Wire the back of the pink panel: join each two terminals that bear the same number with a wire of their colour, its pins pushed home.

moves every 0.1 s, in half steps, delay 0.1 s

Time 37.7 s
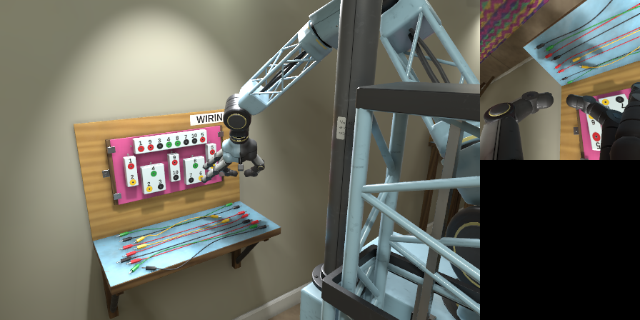C517 R501597517502587550400500504021t500477658i530625657m500521660r470625657e578472427

hold
hold
hold
R507502504 B500500501
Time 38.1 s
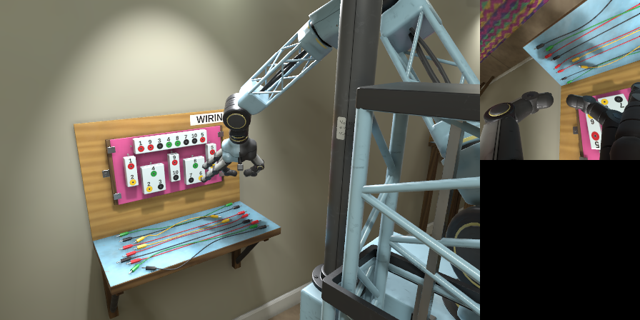C517 R501597517502587550400500504021t500477658i530625657m500521660r470625657e578472426

R515502506500502500500 B500500505
R520502509 B500500510
R522502510500504500500 B500500514
R524502511500504500500 B500500518
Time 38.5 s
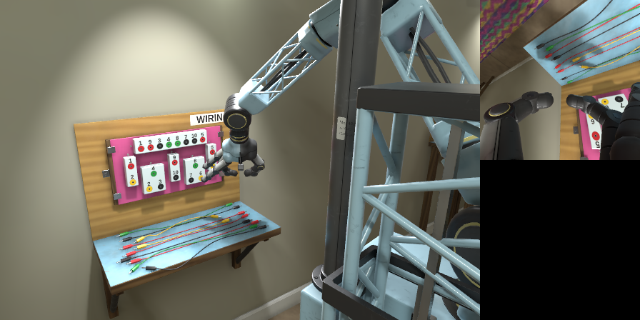C517 R501597517502587550400500503021t500477658i530625657m500521660r470625657e578472426

R529502514500504500500 B500500520
R534502518500506500500 B500500522
R540502519500506500500 B500500521
R541502521500506500500 B500500520
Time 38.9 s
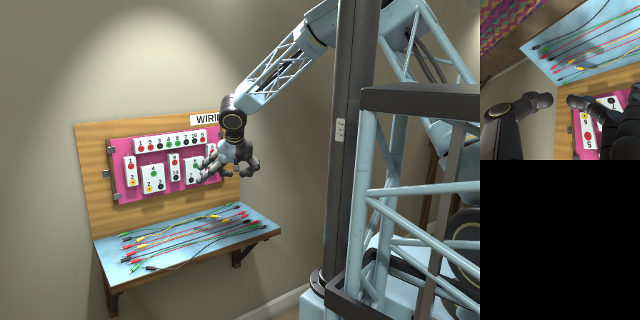C517 R497597515501587550400500501021t500477658i530625657m500521660r470625657e575471426

R543502521500506500500 B500500517
R542502521500508500500 B500500514
R538502519500506500500 B500500509
R533500516500504500500
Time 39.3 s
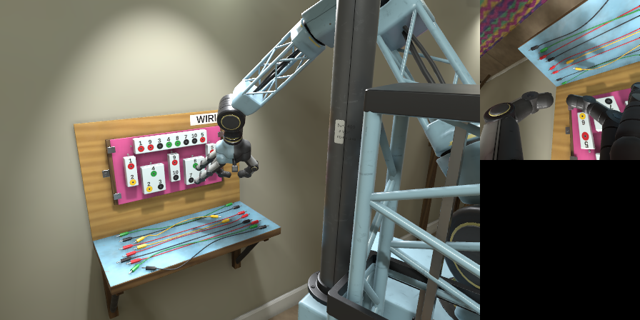C517 R496597514501587550400500501021t500477658i530625657m500521660r470625657e573471425

R530502516500504500500
R525502513500504500500
R516502509
R509500504
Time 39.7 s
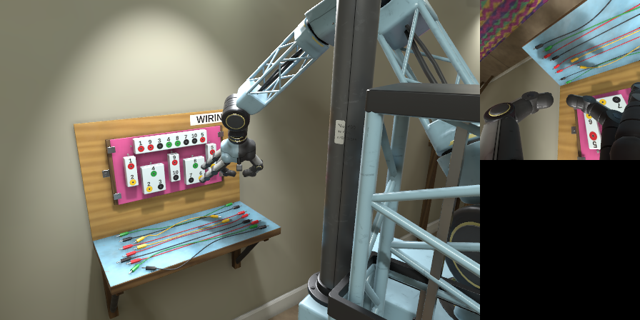C517 R501597517502587550400500503021t500477658i530625657m500521660r470625657e575470425

hold
R502502501
hold
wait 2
B508500500
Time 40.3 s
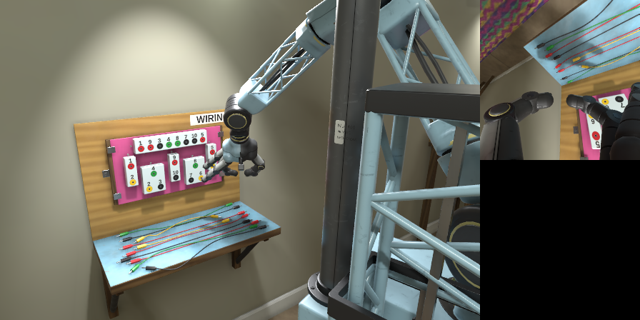C517 R502597517502586550400501504021t500477658i530625657m500521660r470625657e575470425

B523500500
B538500500
B545500500
B541500500
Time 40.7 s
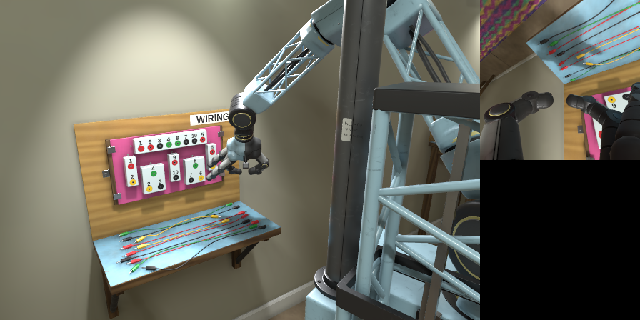C517 R507597523502586550400501504021t500477658i530625657m500521660r470625657e581470431

B529500499
B512500498
B502500493
B499500484
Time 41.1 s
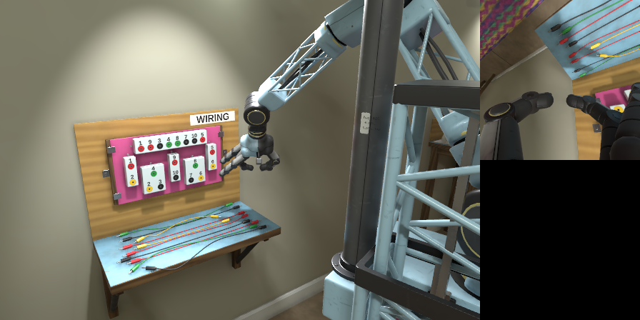C517 R516597532502587550400500504021t500477658i530625657m500521660r470625657e589470440

B500500472
R508504506 B499500462
B499500453
B499500444
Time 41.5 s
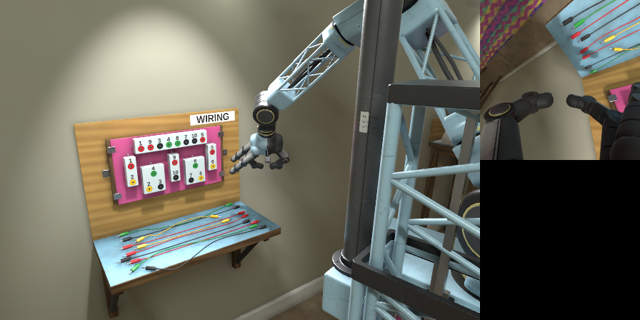C517 R528597537506586550401501511021t500477658i530625657m500521660r470625657e595470441

R504502500 B500500436
R506502501 B500500430
B500500426
B500500422
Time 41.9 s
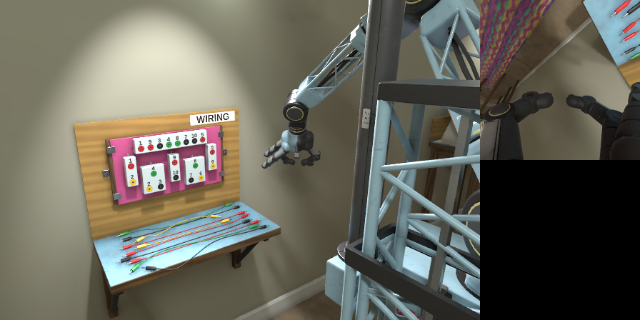C517 R562597547514586548404501528021t500477658i530625657m500521660r470625657e611470440

B500500420
R504502501 B500500419
B500500420
B500500422
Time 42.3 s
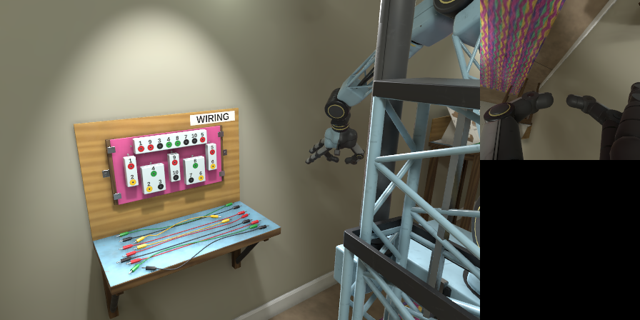C517 R606597551525587544412501548021t500477658i530625657m500521660r470625657e630470436

B500500426
B500500430
B501500438
R500502500 B501500445
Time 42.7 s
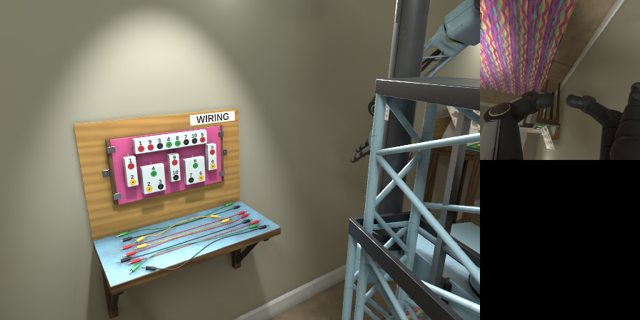C517 R649597545533587537425500566021t500477658i530625657m500521660r470625657e647470428

R500502500 B500500453
B500500461
R498500500 B500500472
B500500482
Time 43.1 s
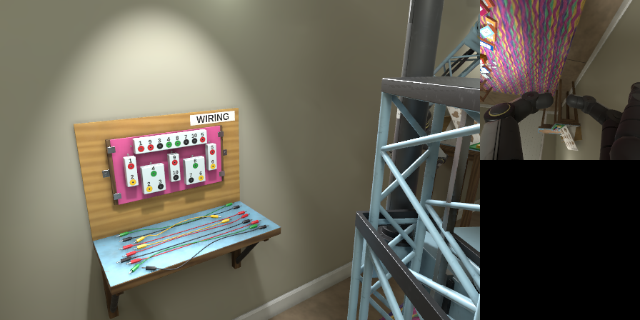C517 R675597537538587533434500575021t500477658i530625657m500521660r470625657e658470421

R497502503 B498500493
B489500499
B473500501
B458500500
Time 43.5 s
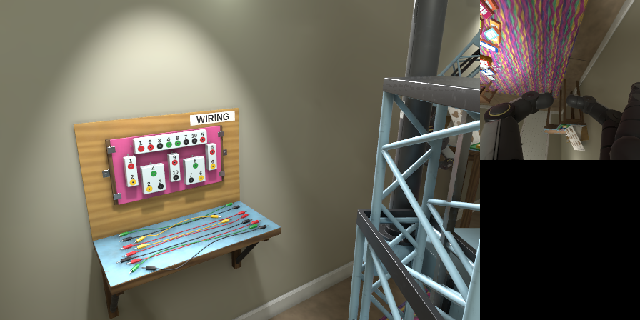C517 R679597535539587531437500578021t500477658i530625657m500521660r470625657e658470419

R498500499 B451500500
B455500500
B466500500
B482500500
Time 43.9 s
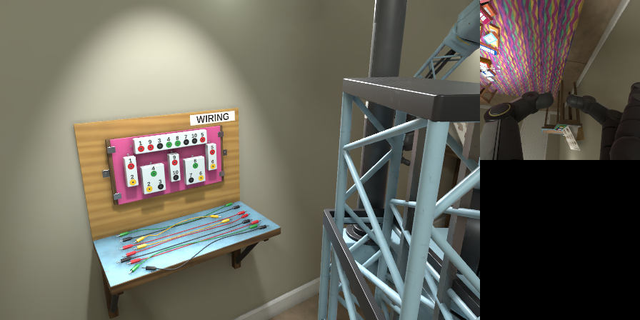C517 R661597535539586531437501578021t500477658i530625657m500521660r470625657e641470420

hold
hold
hold
hold
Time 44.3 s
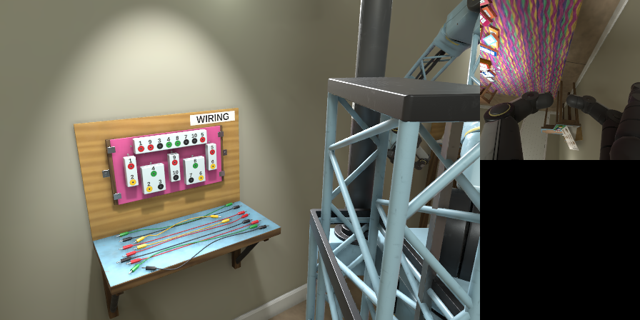C517 R657597535539586531437501578021t500477658i530625657m500521660r470625657e636470420

hold
hold
E507500
E527501
E559503
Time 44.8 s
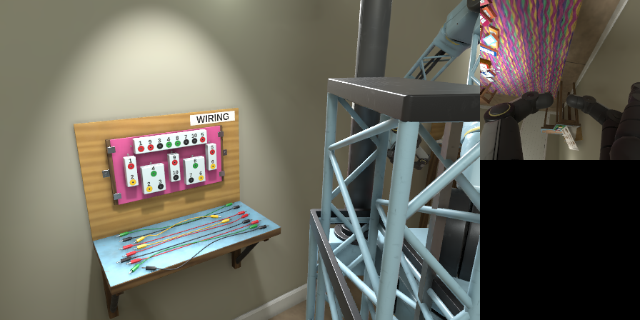C517 R657597536539586531437501578021t500477658i530625657m500521660r470625657e636470420

E594506
E624508
E641509
E644509
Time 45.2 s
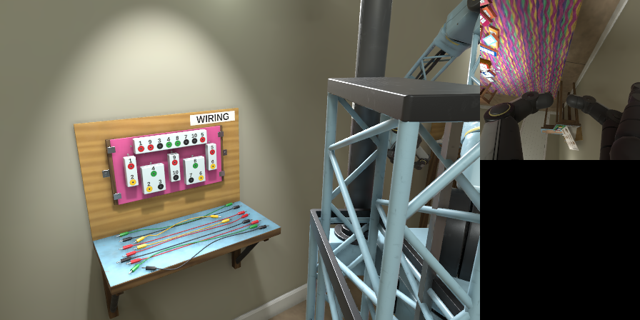C517 R657597536539586531437501578021t500477658i530625657m500521660r470625657e636470420

E632508
E606506
E569504
hold
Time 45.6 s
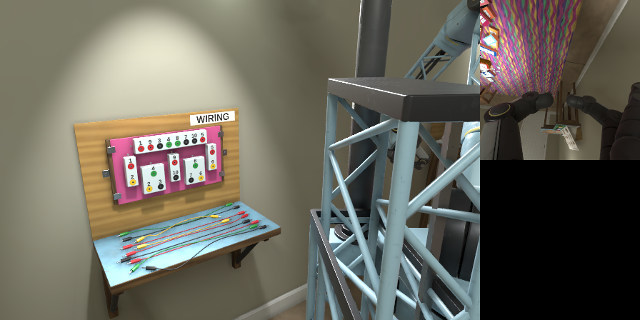C517 R657597536539586531437501578021t500477658i530625657m500521660r470625657e636470420

hold
hold
hold
hold
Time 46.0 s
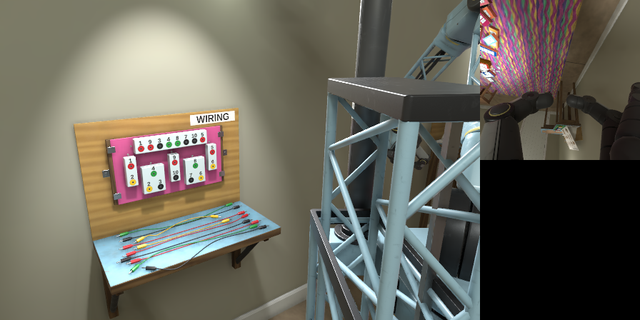C517 R657597536539586531437501578021t500477658i530625657m500521660r470625657e636470420

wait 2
R497504500
R480508503499496501500
R454516508497490500500e486502512
R422522512494484500500e484508520
R394530512494478500500e479512527
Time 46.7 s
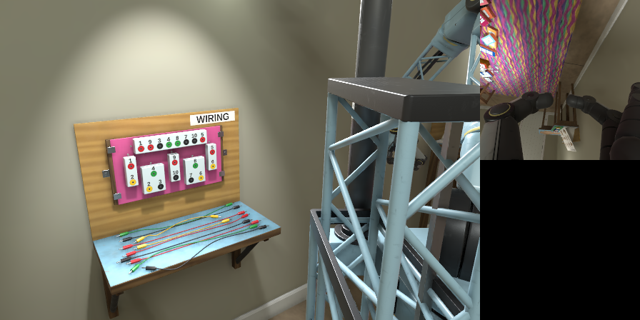C517 R652598536538587532435501576021t500477658i530625657m500521660r470625657e636471421

R366534513493474502500e477516533
R340538508492468500500e473520540
R318538503492464500500e470524546
R299536493493460502500e467528549
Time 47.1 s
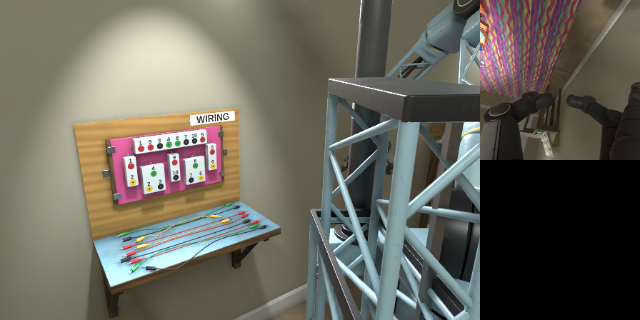C517 R626604539532589533422505563021t500477658i530625657m500521660r470625657e633474427

R285530483493456502500e464532552
R273526469493454502500e460536553
R268518459496452502500e456538555
R270510446499452504500e453540555
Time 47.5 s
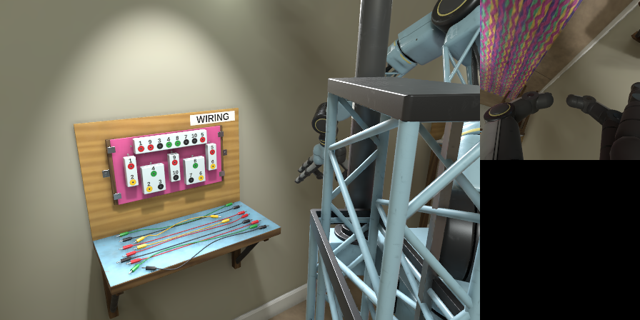C517 R582610536522590537407508536021t500477658i530625657m500521660r470625657e627480436

R273500433500450506500e452542554
R280494420500450506500e449546554
R290490410503448506500e446550554
R304484404503450506500e445550552
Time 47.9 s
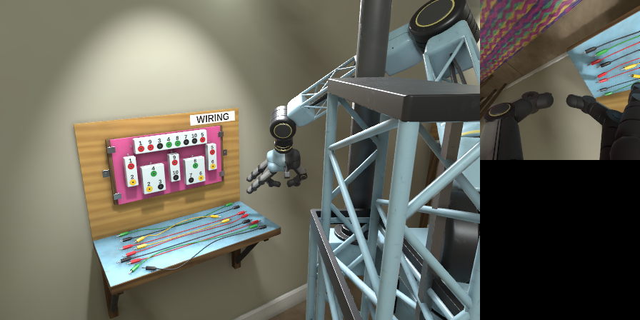C517 R535611524507591541400506503021t500477658i530625657m500521660r470625657e619488446

R321480401504452507500e443550548
R342474405504456507500e444548544
R365472410506462508500e447546538
R388470418506468508500e453540532
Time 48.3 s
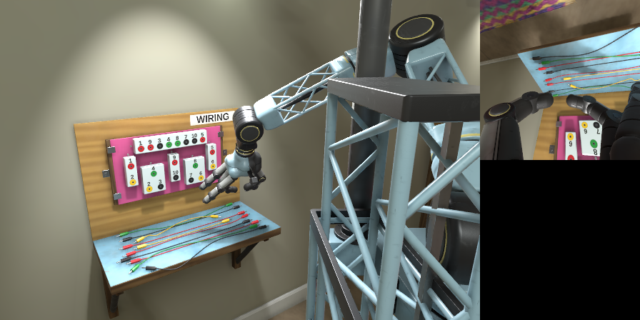C517 R497607504490590543405504470021t500477658i530625657m500521660r470625657e610497455

R409474427504472507500e455536527
R431478442503478506500e460530522
R451482459503484506500e466524518
R472488474502490504500e475516512
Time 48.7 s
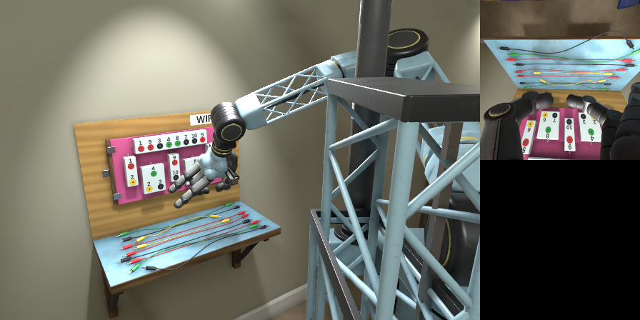C517 R476601489478587543413502452021t500477658i530625657m500521660r470625657e604503459

R490496488e479510508
R498500496
hold
hold
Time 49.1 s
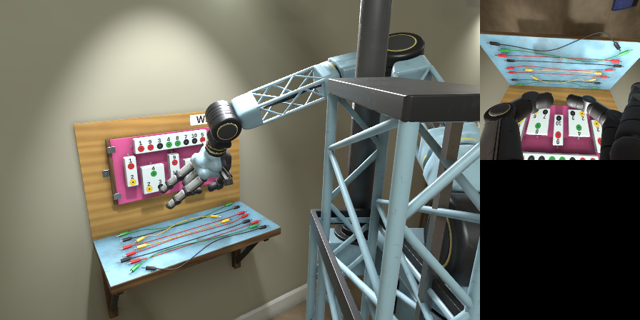C517 R472599486474587543415500448021t500477658i530625657m500521660r470625657e603505460

hold
hold
R503500500
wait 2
R503500500
R506500503 B500500501
R507500504 B500500504
R510500504501502501500 B500500508
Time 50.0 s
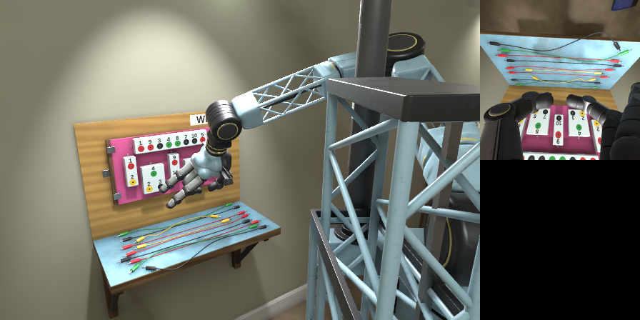C517 R472599486474587543415500448021t500477658i530625657m500521660r470625657e603504460

R510502504 B500500511
R514502508500504500500 B500500514
R520502514 B500500517
R524500518500504500500 B500500520
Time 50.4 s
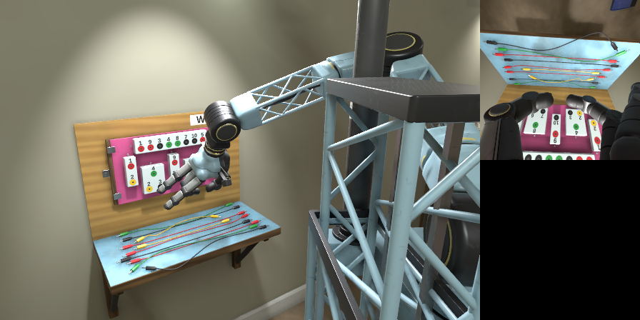C517 R471599485473586543415500447021t500477658i530625657m500521660r470625657e602504461

R528500520500506500500 B500500522
R533500524500508500500e506506503 B500500523
R536502527500508500500 B500500524
R541502531500508500500 B500500524
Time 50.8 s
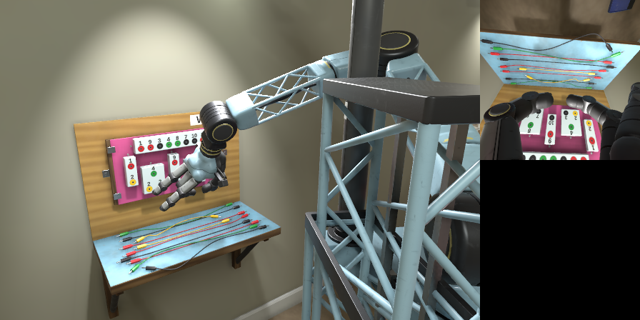C517 R468599482473587542417500445021t500477658i530625657m500521660r470625657e599504462

R540500532500508500500 B500500523
R542500533500508500500 B500500522
R542500533500508500500e511504501 B500500521
R539502531500508500500e510506503 B500500519
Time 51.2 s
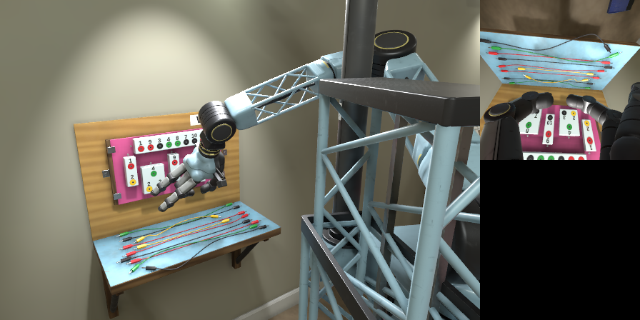C517 R467599482472587541417500444021t500477658i530625657m500521660r470625657e599503462

R536502528500508500500e508504501 B500500516
R534500527500508500500e507500500 B500500513
R532500524500508500500 B500500510
R526500521500506500500 B500500506
